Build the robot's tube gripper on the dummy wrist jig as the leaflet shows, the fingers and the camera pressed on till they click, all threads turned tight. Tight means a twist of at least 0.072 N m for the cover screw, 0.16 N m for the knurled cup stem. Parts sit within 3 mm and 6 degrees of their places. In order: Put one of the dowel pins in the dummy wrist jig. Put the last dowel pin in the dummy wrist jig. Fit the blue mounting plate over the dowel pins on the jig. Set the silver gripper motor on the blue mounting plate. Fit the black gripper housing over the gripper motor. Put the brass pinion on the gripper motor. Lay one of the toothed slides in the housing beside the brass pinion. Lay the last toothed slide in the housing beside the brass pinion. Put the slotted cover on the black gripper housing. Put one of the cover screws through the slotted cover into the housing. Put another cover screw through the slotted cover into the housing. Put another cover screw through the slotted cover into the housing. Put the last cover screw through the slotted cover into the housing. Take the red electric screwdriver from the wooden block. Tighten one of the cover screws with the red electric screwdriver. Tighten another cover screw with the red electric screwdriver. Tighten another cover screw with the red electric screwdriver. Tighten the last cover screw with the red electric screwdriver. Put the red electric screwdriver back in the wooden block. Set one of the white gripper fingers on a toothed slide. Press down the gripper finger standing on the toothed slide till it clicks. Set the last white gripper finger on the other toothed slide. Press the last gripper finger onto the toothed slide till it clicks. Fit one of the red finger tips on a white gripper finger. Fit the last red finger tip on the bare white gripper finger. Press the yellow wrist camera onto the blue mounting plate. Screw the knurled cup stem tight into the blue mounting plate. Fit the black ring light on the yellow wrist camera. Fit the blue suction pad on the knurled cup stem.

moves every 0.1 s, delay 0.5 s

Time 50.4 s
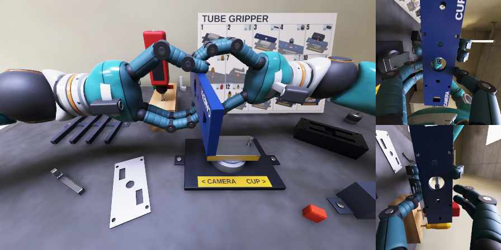C537 R506520307400500494500400501061t500460645i512538647m488539646e607518249 L503521297600500506500400499051t500535645i512466646m488466646e383504254 E500538

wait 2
R501500500
R503500500
R507500500
R510500501
R515500501 L501499500500500502500
R519500501 L501499500500500505500
R523499502500500499500e512491495 L501498499500500508500
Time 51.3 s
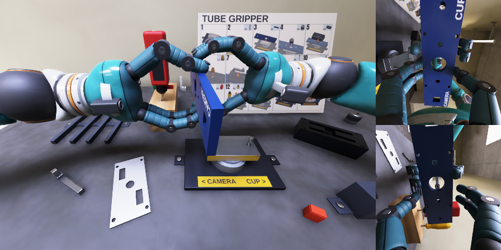C537 R506520307400500494500400501070t500455645i512543647m488543646e607518249 L503521297600500506500400499051t500534645i512466646m488466646e384504254 E500538

R525497504500501496500 L502498499499500510500
R528494505501502493500 L502497499499500511500
R530493505500503492500 L502497500499500512500
R533491506500503491500 L503497500499500514500
R535491507500503490500e521472495 L503497499499500515500
